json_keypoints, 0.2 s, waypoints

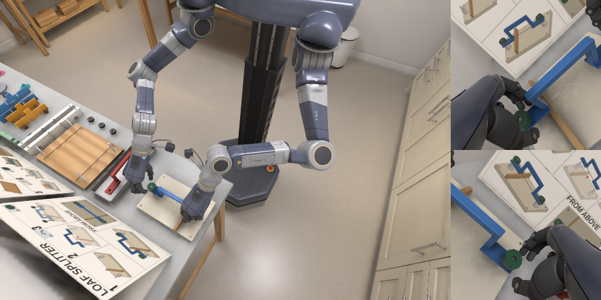R 590 -133 67, 0 -1 -100, 99 14 0, 35, tips 15 22 124, 24 73 126, 6 72 125, -10 41 66, -21 39 60. L 583 73 67, 0 0 -100, -99 17 0, 36, tips 15 -22 124, 24 -72 125, 6 -74 126, -10 -40 66, -21 -39 59. Base. Camera 763 291 847, -48 -27 -84, -50 87 1
{"right": {"points": [590.1, -132.5, 187.3, 562.6, -136.9, 67.4, 616.8, -129.5, 67.2], "thumb": [15.4, 22.4, 124.3], "index": [23.8, 72.7, 125.7], "middle": [6.3, 71.5, 125.1], "ring": [-10.3, 40.5, 65.6], "little": [-21.2, 38.8, 59.7]}, "left": {"points": [582.8, 73.2, 186.8, 555.3, 78.0, 66.8, 610.4, 68.5, 66.8], "thumb": [14.7, -22.0, 124.2], "index": [23.7, -72.3, 125.5], "middle": [5.9, -73.6, 125.7], "ring": [-9.8, -40.2, 65.8], "little": [-20.9, -38.5, 59.3]}, "base": [0.0, 0.0, 0.000]}

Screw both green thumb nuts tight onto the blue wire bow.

{"right": {"points": [599.7, -111.2, 187.3, 572.9, -115.5, 67.5, 625.5, -108.4, 67.2], "thumb": [15.8, 22.7, 124.3], "index": [24.2, 70.9, 125.3], "middle": [6.0, 70.7, 125.7], "ring": [-10.4, 40.5, 65.6], "little": [-20.9, 38.7, 59.7]}, "left": {"points": [598.1, 85.2, 186.2, 571.8, 90.2, 66.3, 624.4, 80.9, 66.2], "thumb": [14.6, -21.7, 124.3], "index": [24.0, -71.0, 125.2], "middle": [6.4, -70.8, 124.8], "little": [-20.6, -38.6, 59.4]}, "base": [-0.2, -0.6, -0.001]}
